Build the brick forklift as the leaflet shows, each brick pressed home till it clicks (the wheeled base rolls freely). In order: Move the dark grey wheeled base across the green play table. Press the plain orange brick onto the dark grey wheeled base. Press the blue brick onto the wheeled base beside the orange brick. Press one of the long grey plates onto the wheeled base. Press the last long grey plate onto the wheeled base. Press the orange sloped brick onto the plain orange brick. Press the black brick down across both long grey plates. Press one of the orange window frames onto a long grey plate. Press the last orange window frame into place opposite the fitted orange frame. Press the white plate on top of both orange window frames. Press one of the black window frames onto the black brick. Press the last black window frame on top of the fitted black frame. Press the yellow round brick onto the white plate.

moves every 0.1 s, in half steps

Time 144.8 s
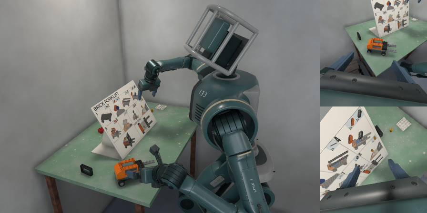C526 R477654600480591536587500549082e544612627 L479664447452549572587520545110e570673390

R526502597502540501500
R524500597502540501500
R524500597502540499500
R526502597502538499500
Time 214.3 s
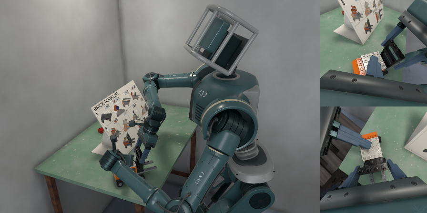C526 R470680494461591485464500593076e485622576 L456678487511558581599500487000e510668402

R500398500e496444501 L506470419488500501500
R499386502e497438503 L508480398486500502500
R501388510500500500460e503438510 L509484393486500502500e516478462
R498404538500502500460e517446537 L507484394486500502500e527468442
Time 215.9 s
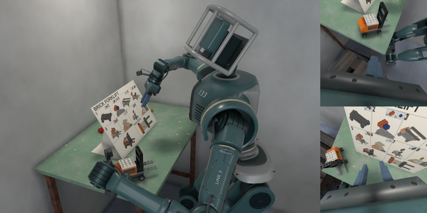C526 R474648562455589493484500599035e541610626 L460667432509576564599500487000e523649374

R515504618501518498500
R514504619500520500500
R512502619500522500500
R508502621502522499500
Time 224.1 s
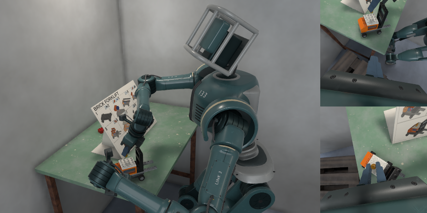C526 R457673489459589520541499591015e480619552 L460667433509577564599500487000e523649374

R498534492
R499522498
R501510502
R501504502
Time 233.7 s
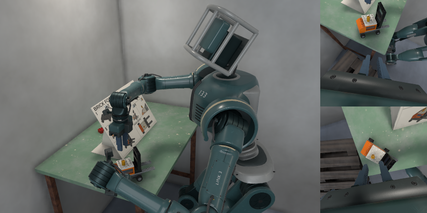C526 R455660486498600501541500591035e480617555 L460667433509576564599500487025e523649374

R500420500499500498540e500432500 L500500500500500500540
R501438502499500498540 L500500500500500500540
R501456502500500500540 L500502500500500500540
R500478500500500500540 L500502500500500500540
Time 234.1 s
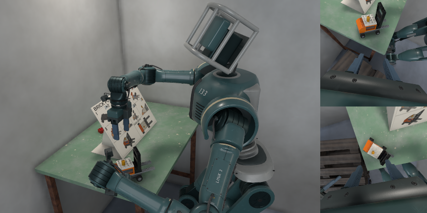C526 R456647486498600501541500591071e480606555 L460667433509576564599500487061e523648374

R499492498500500500539 L500500500500500500540
L500500500500500500540
L500500500
hold
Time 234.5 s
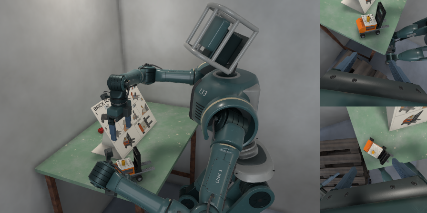C526 R456646486498600501541500591107e480606555 L460667433509576564599500486097e523648374

hold
hold
hold
hold
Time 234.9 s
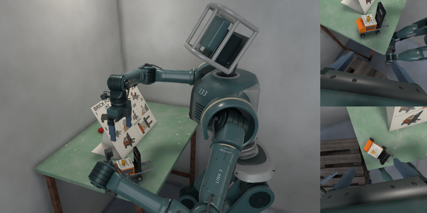C526 R455646486498600501541500591110e480606555 L460667433509576564599500486110e523648374

hold
hold
hold
hold
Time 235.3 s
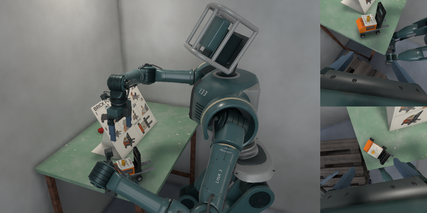C526 R456646486498600501541500591110e480606555 L460667433509576564599500487110e523648374

hold
hold
hold
hold
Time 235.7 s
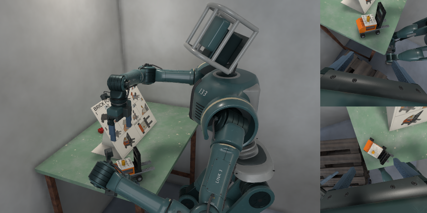C526 R456646486498600501541500591110e480606555 L460667433509576564599500487110e523648374

done
